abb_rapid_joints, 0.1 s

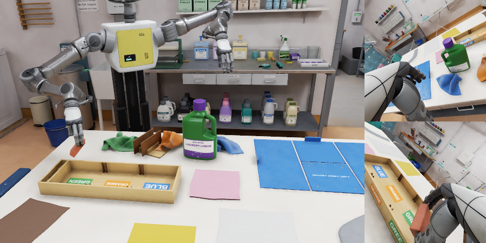R joints 12 68 -30 114 21 -56 63, 613 -455 165, 18 -4 -98, 97 -17 18, 64, tips 12 11 134, 26 91 135, 7 91 135, -11 46 60. L joints 88 99 -92 138 66 -48 55, 542 336 364, 0 0 -100, -97 26 0, 104, tips 9 10 133, 25 -112 135, 7 -113 135, -11 -113 131. Torso joints 893. Base. Camera 1878 -572 746, -82 40 -40, 45 89 -4
T_ROB_R: MoveAbsJ [12.5,68.0,-30.5,114.4,21.5,-55.7,62.7], vmax, fine, tool0;
T_ROB_R: g_MoveTo 64.3;
T_ROB_R: Set_thumb [12.0,10.5,134.0];
T_ROB_R: Set_index [26.1,90.8,135.4];
T_ROB_R: Set_middle [7.3,91.1,135.4];
T_ROB_R: Set_ring [-11.0,46.3,60.0];
T_ROB_L: MoveAbsJ [87.6,99.4,-91.6,137.8,65.7,-47.6,55.1], vmax, fine, tool0;
T_ROB_L: g_MoveTo 103.7;
T_ROB_L: Set_thumb [8.8,9.9,133.1];
T_ROB_L: Set_index [24.9,-112.5,134.8];
T_ROB_L: Set_middle [6.5,-112.6,135.3];
T_ROB_L: Set_ring [-11.3,-113.2,131.3];
Set_torso [892.7];
Set_base [0.0,0.0,0.0];

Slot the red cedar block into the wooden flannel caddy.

T_ROB_R: MoveAbsJ [8.7,68.8,-25.4,111.1,26.6,-49.0,65.3], vmax, fine, tool0;
T_ROB_R: g_MoveTo 49.5;
T_ROB_R: Set_thumb [15.0,38.5,130.0];
T_ROB_R: Set_index [24.8,76.5,134.5];
T_ROB_R: Set_middle [6.4,77.1,132.7];
T_ROB_R: Set_ring [-11.0,45.6,60.5];
T_ROB_L: MoveAbsJ [87.6,99.4,-91.6,137.8,65.6,-47.6,55.1], vmax, fine, tool0;
T_ROB_L: Set_middle [6.5,-112.5,135.3];
Set_base [0.0,-0.1,0.0];
